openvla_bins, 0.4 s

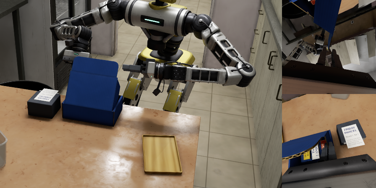R -287 -59 1592, -18 96 -22, -97 -15 17, 2. L -60 -105 1528, -98 -11 13, -12 -13 -98, 18. Base. Camera 1518, 6 -88 -48

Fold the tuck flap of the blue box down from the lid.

128 128 128 128 128 128 0 107 125 131 121 130 130 50 128 128 128
